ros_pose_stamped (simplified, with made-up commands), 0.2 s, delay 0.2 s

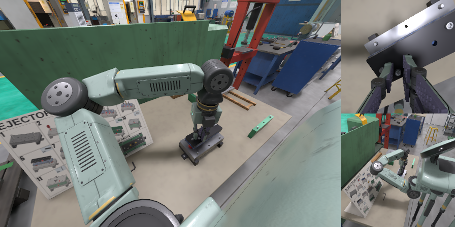R 388 -301 133, -1 0 -100, -51 -86 1, 15. Base. Camera 224 -48 504, 61 -42 -67, -57 -82 0
pose: {position: {x: 0.3879, y: -0.3013, z: 0.1329}, orientation: {x: 0.965, y: -0.264, z: -0.003, w: 0.002}}
gripper: {position: 0.0150}
base: {forward: 0.0000, left: 0.0000, turn_left: 0.000}

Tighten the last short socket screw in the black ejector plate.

pose: {position: {x: 0.3865, y: -0.3029, z: 0.1327}, orientation: {x: 0.912, y: -0.410, z: -0.003, w: 0.002}}
gripper: {position: 0.0071}
base: {forward: -0.0001, left: 0.0001, turn_left: 0.000}
